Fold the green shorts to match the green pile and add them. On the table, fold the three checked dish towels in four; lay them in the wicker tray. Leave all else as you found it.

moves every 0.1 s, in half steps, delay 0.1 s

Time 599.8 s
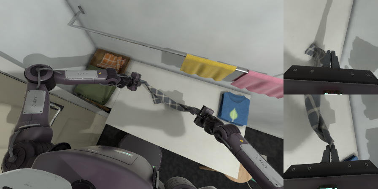C571 R571709291503586551548454575003e590604196 L487706344549581531539447576002e388609308

R505530534505498497500 L506530532e531518504
R508530533504498498500e501514551 L508530533e536516505
R509530532503498497500 L508530533503500500500
R509530532504498495500 L506530532
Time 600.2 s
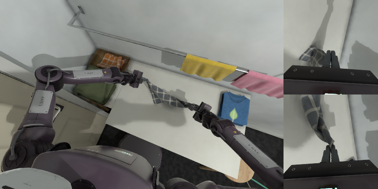C571 R573716299503584554546451574003e591606207 L489714352549581532538447576002e395613308

R508530533505498497500e496522544 L506530532503498497500
R506532532504498498500e494526540 L508530533
R506532529503496497500 L506530532
R508530531504498495500 L508528533503500500500
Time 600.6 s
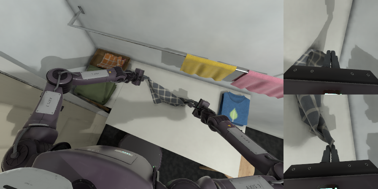C571 R575724307504583556544448573003e591610216 L491721360550580533537445575002e401619308

R508532531504498498500 L509528532
R508532531504498498500 L508528531503498500500
R508532531504498495500 L508530531
R506530529504498495500 L508528531
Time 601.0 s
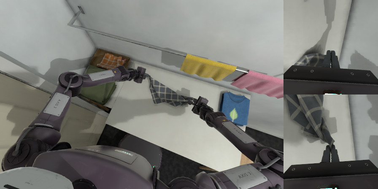C571 R578732314504581558541445573003e588616225 L494728367550580535537444575002e409625306

R507524522504498498500 L506520524501500498500
R504516514 L504512514
R500506506 L500504506
hold
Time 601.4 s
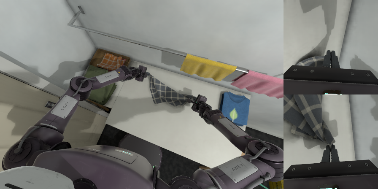C571 R579737319504580560540444572003e586620231 L496733372550579535536444574002e418631303

L495498496
hold
hold
hold
R497498500 L496498499
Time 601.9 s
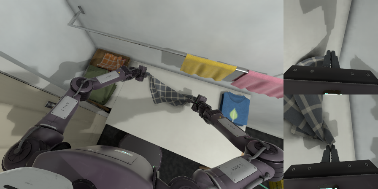C571 R579737319504580560540444572003e586621231 L495733372550579535536444574002e419632303

R496496502 L493498499
hold
L495496496
hold
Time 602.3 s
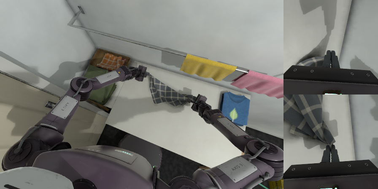C571 R579737320504580560540444572003e585621231 L495733373550579535536444574002e418632303

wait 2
R497498497500500500514
R497498497500500500513
hold
R498498499
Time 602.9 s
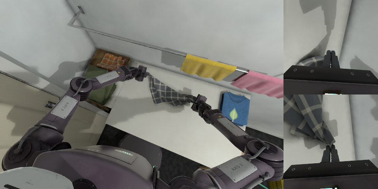C571 R579737320504580560540444572009e586621231 L495733372550579535536444574002e418632303

hold
hold
R497498497500500500517
hold
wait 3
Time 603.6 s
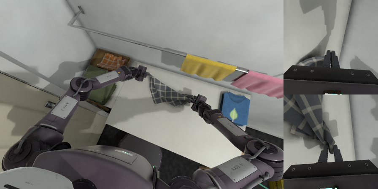C571 R579737319504580560540444572016e585621231 L495733372550579535536444574002e418632303

hold
R498496499
R498494499
R497494500
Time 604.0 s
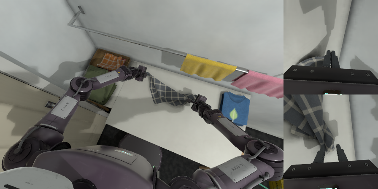C571 R579737319504580560540444572033e586621231 L495733372550579535536444574002e418632303

hold
hold
hold
R492474488
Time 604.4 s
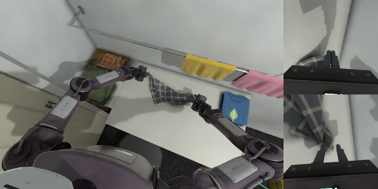C571 R579736320504580560540444572033e586620231 L495733372550579535536444574002e418632303

R484452476501500498503
R478440467500500500500e517464465
R472442465496504502500e515466465
R465454470493514505500e508476478
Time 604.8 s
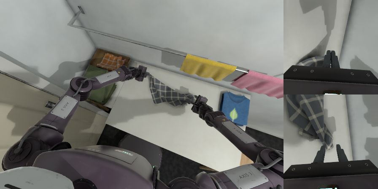C571 R576726314505580560540444572033e589615225 L495733372550579535536444574002e418632303

R457470473488522511500
R447476478487526512500
R438478483487528512500
R428482488485528514500
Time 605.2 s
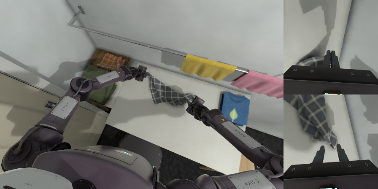C571 R566720309508585551556454568036e590611221 L495733372550579535536444574002e418632303

R424486492485528514500
R422488495484526512500
R420492497484526512500e478512568
R422496498487528512500e471512573
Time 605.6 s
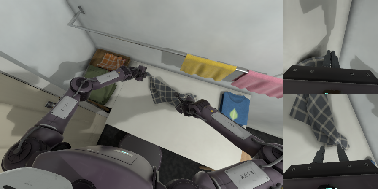C571 R549717308508591540574468559036e588613229 L495733372550579535536444574002e418632303

R423500500487528512500
R425506501485528514500
R426514502485528514500
R424522505484528512500
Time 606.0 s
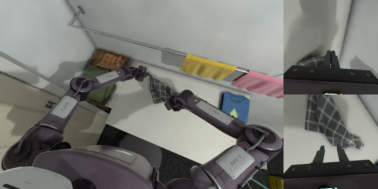C571 R533718308506596528588481544036e582616244 L495733372550579535536444574002e418632303

R421526508484526512500
R416532511487526512500
R419536511487526512500e438534552
R435532510489522509500
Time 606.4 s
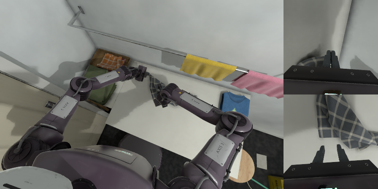C571 R515725311501599516596495527036e570624256 L495733373550579535536444574002e418632303

R458522509495514506500
R477510502497506503500
R494500498499502502500
hold
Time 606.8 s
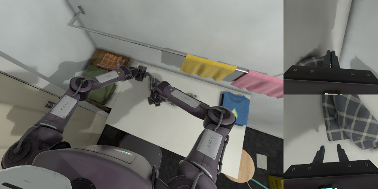C571 R507729312499599511598499518036e562629262 L495733373550579535536444574002e418632303

hold
R496508505500498500497
R495520512496496499496 L497498497
R494530513493492499500
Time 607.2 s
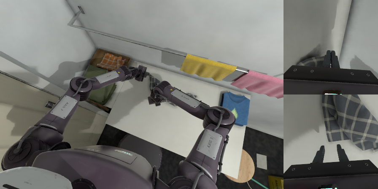C571 R507731313498599511598500518036e561629262 L495733372550579535536444574002e418631303

R494534513491492498500
R495538509491492498500
R496538505494492498500
R499538502497496497500
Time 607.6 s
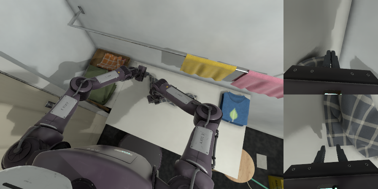C571 R506739316499600504597500524032e554632267 L495733373550579535536444574002e418632303

R501538498
R500532497
R498520499
R498508499
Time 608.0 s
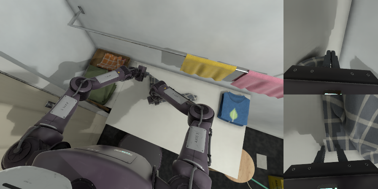C571 R506747316500600503597499526032e548636267 L495733373550579535536444574002e418632303

hold
hold
R501502498
R501504498500500500493
hold
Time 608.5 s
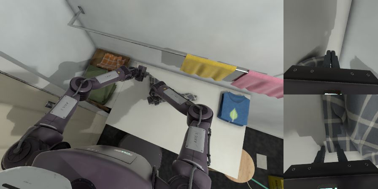C571 R506748316500600503597499525032e548637267 L495733373550579535536444574002e418632303

R503504497500500500488
R504504498
R500504497500500503491
R500504497
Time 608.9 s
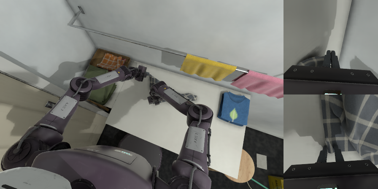C571 R507748317500600503597499525014e548637267 L495733372550579535536444574002e418632303

R498504496499500502497
R501504496
R500504497500498500497
R501504496
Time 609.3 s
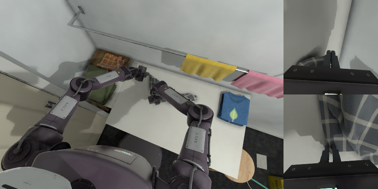C571 R507748317500600503597499525004e548637267 L495733372550579535536444574002e418632303

R498504496502500501495e493498505
R501504496
hold
hold
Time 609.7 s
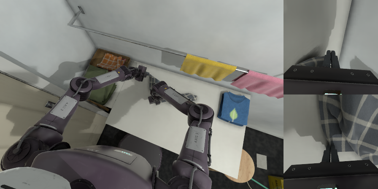C571 R508748317500600503597500526002e548636267 L495733373550579535536444574002e418632303

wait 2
R503486497501496498500 L494490498500498500500
R504468495503492497500 L488480495503496500500
R504448498505490497500 L482470493503494500500
R504434498508488497500 L478462492502494501500
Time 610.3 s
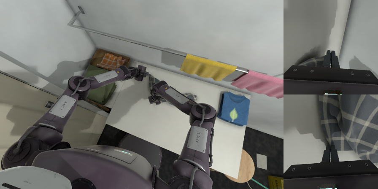C571 R508745317500600504596498528002e551634267 L494731372549579537535443574002e415630304

R506430500508484497500 L477458490502494501500
R508432499508482494500 L475456489502492501500e467466514
R509432502511480494500e524458503 L471452488503490503500e464462511
R509430505511478494500 L468448488503490503500e459464507
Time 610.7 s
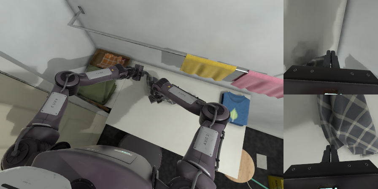C571 R510730317503599511592493539002e558627266 L489723371547579540532443576002e406622307

R509430505511478494500 L468444485504492501500e461464506
R509432505512478492500 L468444482504492501500e456464502
R509432505512478492500 L468442482503490503500
R509434508511478494500 L468444482502490501500
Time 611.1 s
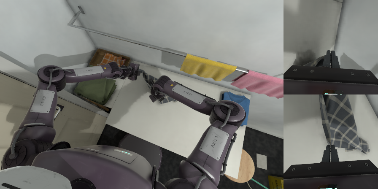C571 R512715319505598521583484553002e565617265 L482711368543578546527441576002e395613308

R508438509512480495500 L470446482502490501500
R505440510514480493500 L472448481503490503500
R504442511512478492500 L473448479503490503500
R504444511511478494500 L473450479503490503500e478472494
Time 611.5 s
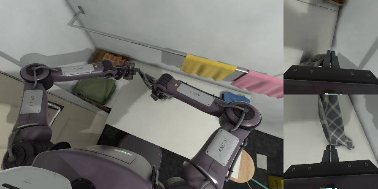C571 R514701321506595531573475564002e569610262 L475699364538578550522440577002e386607307

R502446513511478494500 L473452479503490503500
R504446514512478492500 L474452478503490503500
R502448513514478493500e513472488 L474452478503490503500
R502448513514478493500 L474450478503490503500
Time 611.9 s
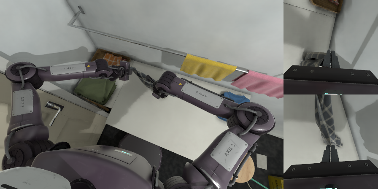C571 R514689324505591540559465572002e573605259 L469688360532577555517438577002e379601305

R502448513511478494500 L476452476503490503500
R502448515511480494500 L477452475503490503500e490476494
R502448515514480493500 L478452473503490503500e491476492
R502450513514478493500 L481450476503490503500e495480496
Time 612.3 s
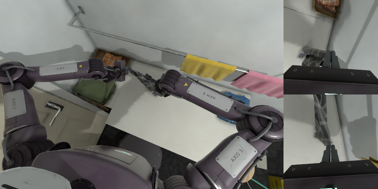C571 R515677328502587549545455577002e576599256 L464677355527576559513437576002e374596303

R499448513514478493500 L484450473503490503500e500478497
R498448514511478494500 L484452473503490503500e503474497
R497448516511478494500 L484450473503490503500
R494450516514478493500 L484450473503490503500
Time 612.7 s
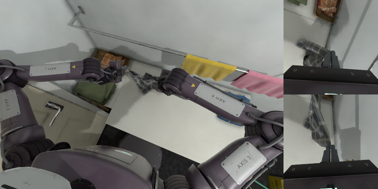C571 R515666331497582557529446579002e579595251 L460667349521575562508435576002e373591302

R493450518514478493500 L484450473503490503500
R493450518511478494500 L484450473503490503500
R491450519512478495500e504482493 L485450471503490503500e518452497
R493454518514480493500 L487452473503490503500e522434493
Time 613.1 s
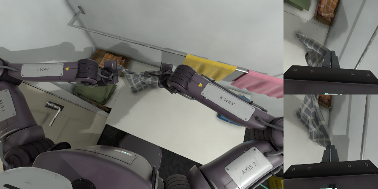C571 R514655336491577563513438577002e581593248 L456656344515574566504433574002e374585301

R494462513511484494500 L487462478502492501500e519448490
R493474508505488497500 L490474484502494501500e511470494
R496486505 Le508484497
R497494500503498500500
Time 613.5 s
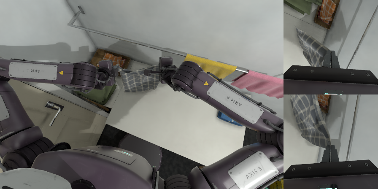C571 R513647339485573567501432573002e581590246 L453647339510573568500432573002e377574299

L498498499
R498500496500500500500
hold
R500498497
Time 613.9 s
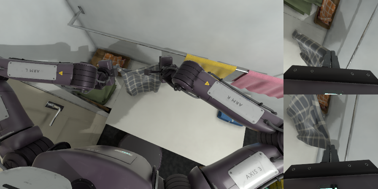C571 R513647339485572568500431573002e582590246 L453647339510573568500432573002e377573299

L501500496
R498498499 L503500497
hold
hold
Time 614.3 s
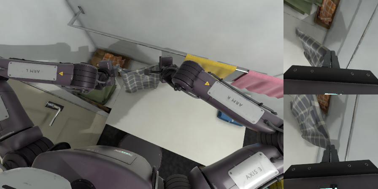C571 R513647339485572568500432573002e582590246 L454647339510573568500432573002e378573299

hold
hold
hold
hold
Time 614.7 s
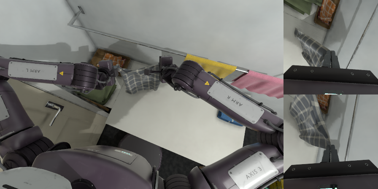C571 R513647339485572568500432573002e582590246 L454647339510573568500432573002e378573299

hold
hold
hold
hold
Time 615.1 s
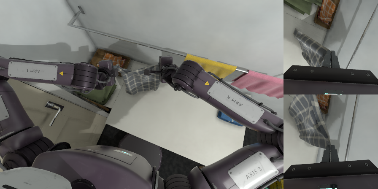C571 R513647339485572568500432573002e582590246 L454647339510573568500432573002e378573299

hold
hold
hold
hold
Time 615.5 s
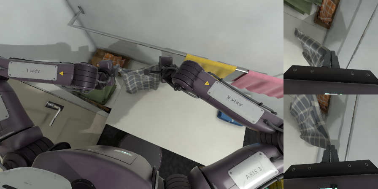C571 R513647339485572568500432573002e582590246 L454647339510573568500432573002e378573299

hold
hold
hold
hold
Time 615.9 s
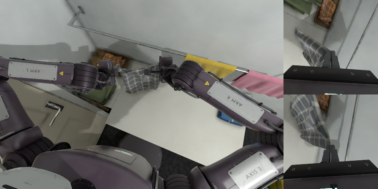C571 R513647339485572568500432573002e582590246 L454647339510573568500432573002e378573299

hold
hold
hold
hold
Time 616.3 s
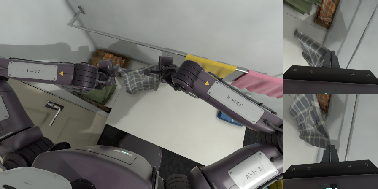C571 R513647339485572568500432573002e582590246 L454647339510573568500432573002e378573299

hold
hold
hold
hold
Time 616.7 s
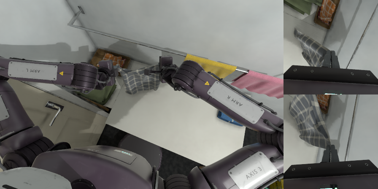C571 R513647339485572568500432573002e582590246 L454647339510573568500432573002e378573299

hold
hold
hold
hold
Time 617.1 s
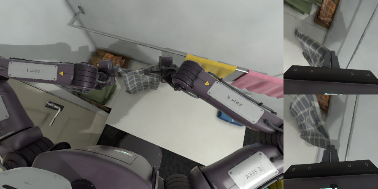C571 R513647339485572568500432573002e582590246 L454647339510573568500432573002e378573299

hold
hold
hold
hold
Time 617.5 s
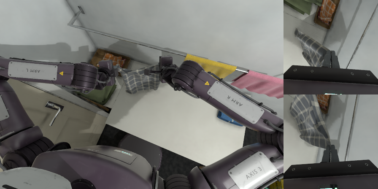C571 R513647339485572568500432573002e582590246 L454647339510573568500432573002e378573299

hold
hold
hold
R504500498498502499500 L494500498499498502500
R507504501497502497500 L489504501e498492496
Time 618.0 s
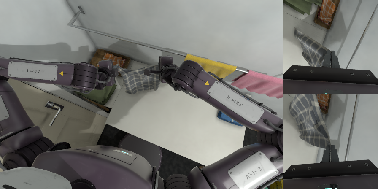C571 R513647339485572568500432573002e582590246 L454647339510573568500432573002e378573299

R509504502498502496500 L487504502499498502500e497488495
R510504501498502496500 L489504501497498500500e497490495
R506502500 L492502501
R501500498
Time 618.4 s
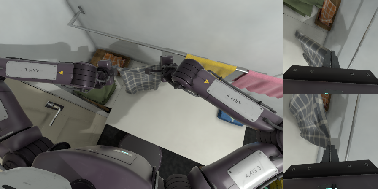C571 R515648340488574567500433574002e581590247 L452648340508574567500433574002e377571298

hold
hold
hold
hold
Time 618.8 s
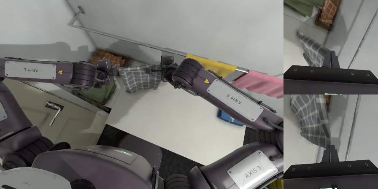C571 R515648340488574566500433574002e581590247 L451648340508574566500433575002e377571298

hold
R498498496
hold
hold
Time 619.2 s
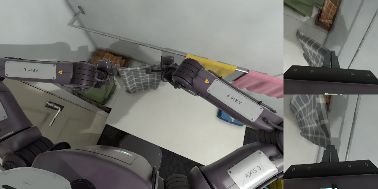C571 R515648340488574566500433574002e581590247 L451648340508574566500433575002e377571298

hold
hold
hold
hold
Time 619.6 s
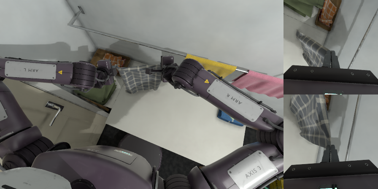C571 R515648340488574566500433574002e581590246 L451648340508574566500433575002e377571298

hold
hold
hold
hold
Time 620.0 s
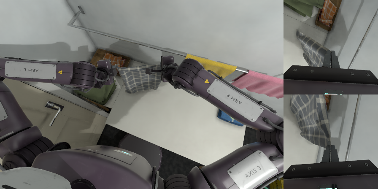C571 R515648340488574566500433574002e581590246 L451648340508574566500433575002e377571298

hold
hold
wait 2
R499508486 L499508486499500502500e516488500
R500520476497500500500 L500520473497498503500e530476502
